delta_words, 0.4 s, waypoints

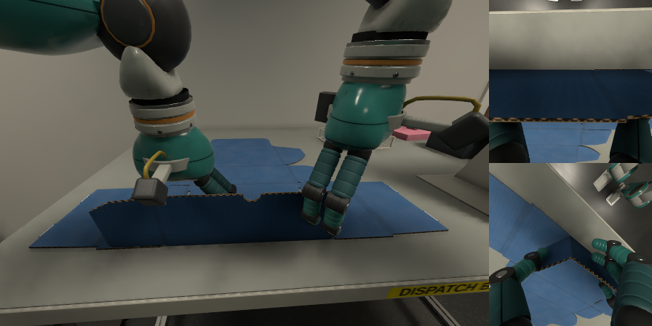R 119 151 199, 0 100 7, -68 5 -73, 64, tips 0 -42 143, 12 39 143, -12 40 144. L -79 196 213, 1 99 10, -100 1 0, 126, tips 0 72 145, 12 -72 146, -12 -70 147. Base. Head 0 25. Camera 1063, 0 42 91, 100 0 0

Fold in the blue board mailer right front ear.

R left 7 down 3 away 5 ccw 10 tipright 1 close 28t500519496i500487497m500487498 L left 1 down 12 near 1 tipaway 0 close 15t500493502i500505502m500500500 E500500
